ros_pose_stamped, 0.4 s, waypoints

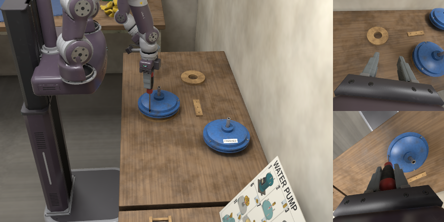R 322 -71 196, -1 -1 -100, 35 94 -1, 31. L 367 250 170, 68 -25 -69, -34 -94 0, 48. Base. Camera 261 -1403 1080, 8 79 -61, 100 -9 2
right_pose: {position: {x: 0.3217, y: -0.0709, z: 0.1963}, orientation: {x: -0.178, y: -0.984, z: 0.004, w: 0.002}}
right_gripper: {position: 0.0309}
left_pose: {position: {x: 0.3675, y: 0.2505, z: 0.1700}, orientation: {x: 0.906, y: -0.161, z: 0.386, w: 0.067}}
left_gripper: {position: 0.0484}
base: {forward: 0.0000, left: 0.0000, turn_left: 0.000}

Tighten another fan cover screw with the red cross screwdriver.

right_pose: {position: {x: 0.3249, y: -0.0695, z: 0.1947}, orientation: {x: -0.613, y: -0.790, z: 0.003, w: 0.002}}
right_gripper: {position: 0.0014}
left_pose: {position: {x: 0.3669, y: 0.2508, z: 0.1701}, orientation: {x: 0.906, y: -0.163, z: 0.384, w: 0.065}}
